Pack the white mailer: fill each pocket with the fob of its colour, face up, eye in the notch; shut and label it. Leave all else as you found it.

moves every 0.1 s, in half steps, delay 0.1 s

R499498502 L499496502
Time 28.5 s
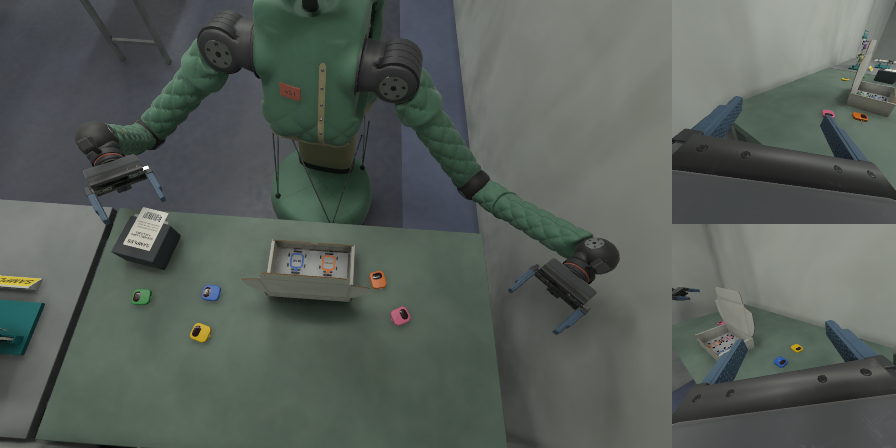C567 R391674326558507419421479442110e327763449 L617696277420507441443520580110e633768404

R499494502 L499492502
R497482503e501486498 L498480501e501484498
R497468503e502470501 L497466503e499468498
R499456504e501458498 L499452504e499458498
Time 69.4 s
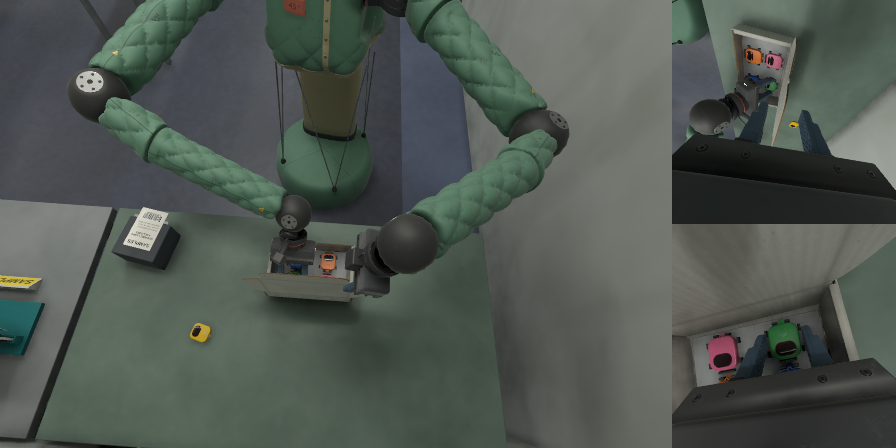C567 R476729299495582444400500508049e371647387 L510669289466594502493500400044e618653370

R497442503501502498479 L457496505
R488424507505514487500e491474504 L449496505
R480418513512526476500 L453496504500502500500
R471412517517536465500 L466496503
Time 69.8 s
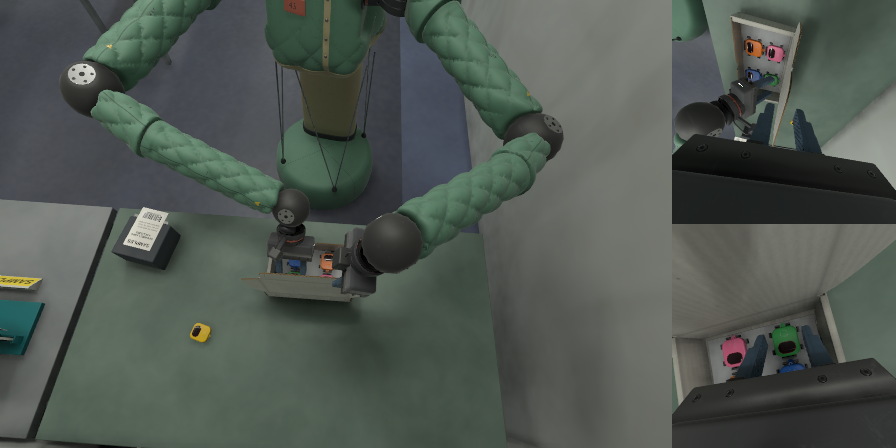C567 R475720300496584445401503513048e368642388 L503669289466594503493500400028e613652368

R461414523521546458500 L479500503
R451410520524550455500
R448410517526552455500e449502530
R444416510530550458500
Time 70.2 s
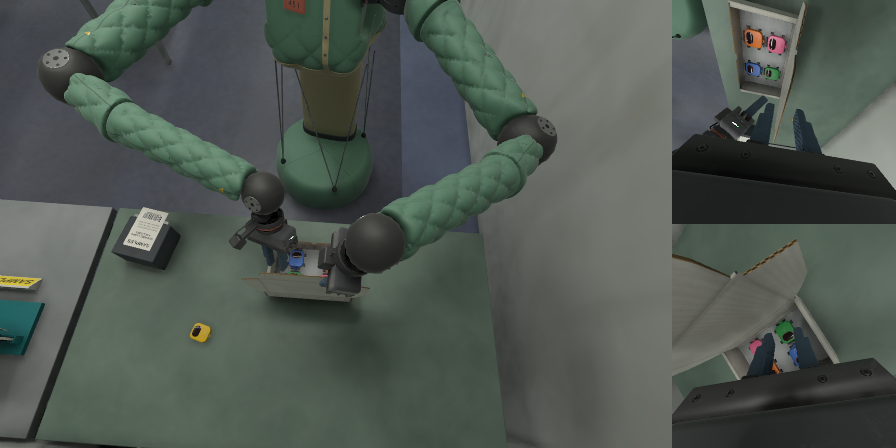C567 R467701304506591458415527545028e357640394 L498669289466594503492500400028e610652366

R446426502531550463500
R449438491531550463500
R457456482532550463500
R465472474536550464500e502524499
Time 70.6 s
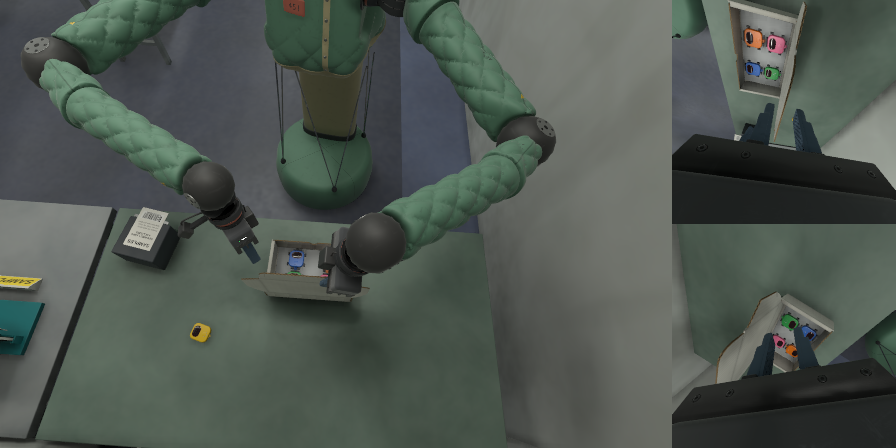C567 R456685304522594474449534579028e347640400 L498669289466594503492500400028e610653366

R475486469537548468500 Le491498496
R485498469536544472500
R494504474531538477500
R499510481525530484500
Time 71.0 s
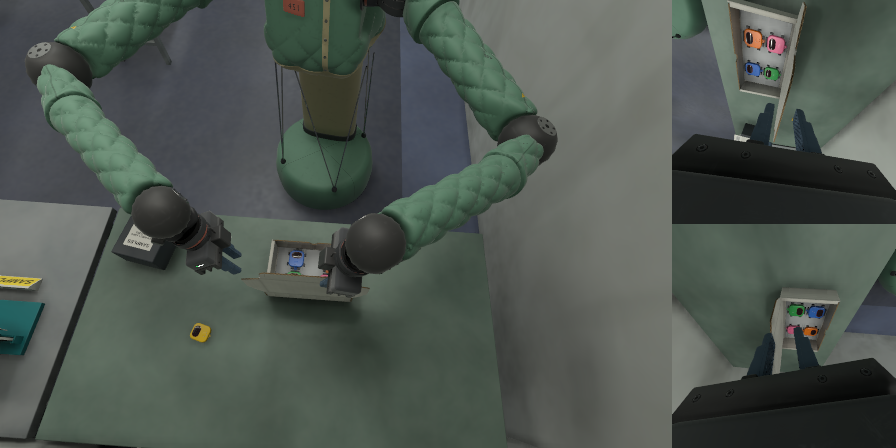C567 R450682296539591491492513599028e349645400 L498669289466594503492500400028e610652366

R500504485520522487500
R500502494510514492500
R499500498505508495500
hold
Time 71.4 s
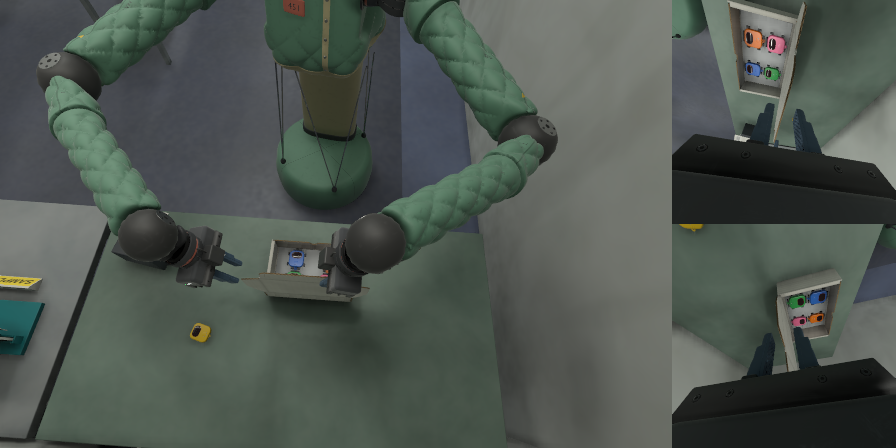C567 R450684293546589496507501600028e350647399 L498669289466594503492500400028e610652366

hold
R499498502
hold
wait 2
R508516500 L489516503
